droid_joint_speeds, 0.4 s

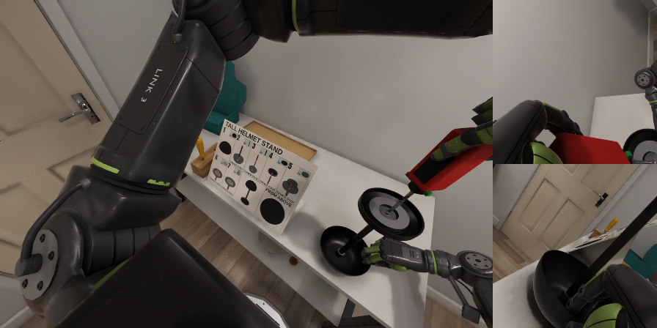R joints 38 34 -43 62 108 -83 -97, 453 -167 49, -8 36 -93, -19 91 37, 0, tips 15 41 124, 23 53 126, 6 54 125, -10 43 56, -22 42 51. L joints 126 9 -88 94 88 -75 37, 438 -94 491, 25 20 -95, -67 74 -2, 36, tips 16 -20 124, 24 -70 126, 6 -70 125, -10 -43 56, -22 -42 50. Torso joints 463. Base. Head 37 46. Camera 88 46 673, 55 42 -73, 60 -80 0

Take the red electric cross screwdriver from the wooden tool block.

[0.00, 0.00, 0.00, -0.01, 0.00, 0.00, 0.00, 1.00, 0.000, 0.000, 0.000, 0.000, -0.006, -0.005, 0.000, 0.000, 0.000, 0.000, 0.000, 0.000, 0.000, 0.000, 0.000, -0.02, 0.00, -0.01, 0.02, -0.02, 0.01, 0.02, 0.78, 0.000, 0.000, 0.000, 0.000, 0.000, 0.000, 0.000, 0.000, 0.000, 0.000, 0.000, 0.000, 0.000, 0.000, 0.000, 0.000, 0.000, 0.000, 0.000, 0.00, 0.00]
